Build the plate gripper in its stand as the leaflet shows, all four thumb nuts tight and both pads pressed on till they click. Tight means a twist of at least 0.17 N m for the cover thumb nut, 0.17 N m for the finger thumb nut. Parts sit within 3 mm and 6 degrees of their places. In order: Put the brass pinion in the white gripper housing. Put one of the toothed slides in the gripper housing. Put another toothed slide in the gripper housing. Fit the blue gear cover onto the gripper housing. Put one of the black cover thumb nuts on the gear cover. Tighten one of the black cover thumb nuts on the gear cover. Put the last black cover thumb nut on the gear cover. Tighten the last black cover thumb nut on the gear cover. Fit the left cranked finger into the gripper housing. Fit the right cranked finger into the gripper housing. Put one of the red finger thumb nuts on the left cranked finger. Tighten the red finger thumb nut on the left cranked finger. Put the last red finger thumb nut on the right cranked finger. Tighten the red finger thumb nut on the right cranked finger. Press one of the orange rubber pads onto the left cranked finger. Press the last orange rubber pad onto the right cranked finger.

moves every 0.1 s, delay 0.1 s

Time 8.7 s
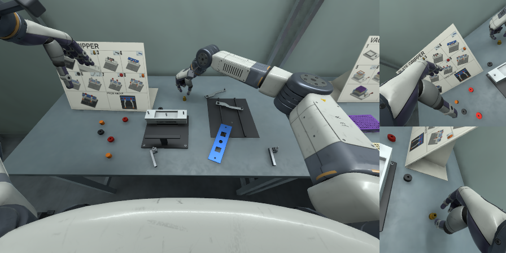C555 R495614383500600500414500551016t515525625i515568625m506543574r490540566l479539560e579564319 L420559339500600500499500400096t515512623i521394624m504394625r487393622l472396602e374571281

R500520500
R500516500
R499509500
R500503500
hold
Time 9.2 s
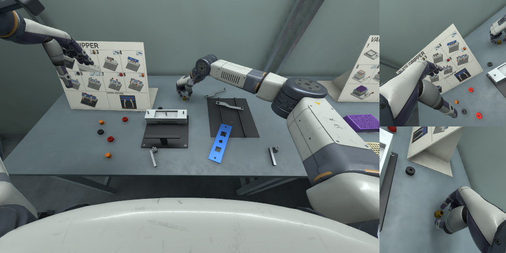C555 R495622383500600500414500551016t515525625i515568625m506543574r490540566l479539560e578568319 L420559339500600500499500400096t515512623i521394624m504394625r487393622l472396602e375571281

hold
Rt500503500
Rt500506500i500496501
Rt500506500
Rt500506500i500495500
Rt500505500i501493500
Rt500505500i501493500
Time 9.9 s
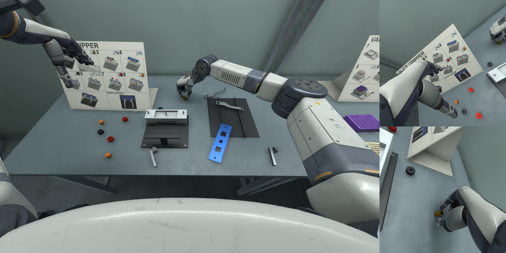C555 R495622383500600500414500551008t515531625i515565626m506543574r490540566l479539560e578568319 L420559339500600500499500400096t515512623i521394624m504394625r487393622l472396602e375571281

Rt500505500i501494500
Rt500501499i500497499
Rt501505498i501493498m500500499r500500499l500500499
Rt501509497i502490497m500500497r500500497l501500497
Rt501510497
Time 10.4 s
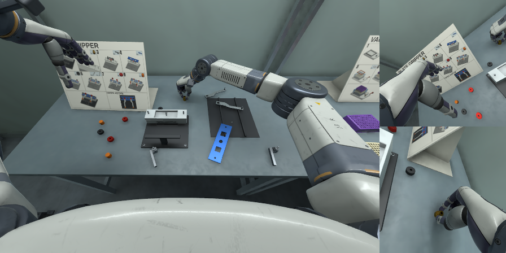C555 R495622383500600500414500551003t515534625i516559626m506543574r490540566l479539560e578568319 L420559339500600500499500400096t515512623i521394624m504394625r487393622l472396602e375571281

R500499500t501510497i501491497m500500497r500500497l501501497
R500496500m500500497r500500497l501500497
R497488495m500500497r500500497
R493477487m500500497r500500497l500500498
R487472474
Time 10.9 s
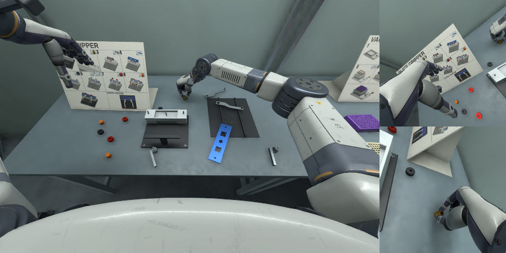C555 R495620382500600500414500551001t515535624i516559626m507543569r490540561l479539555e579567319 L420559339500600500499500400096t515512623i521394624m504394625r487393622l472396602e375571281

R481474462m500500497r500501497l500500498
R478479454500500500500e508482499
R476480451m500500497r500501498l500501498e504480500
R476481451
R476481452m500501498r499501498
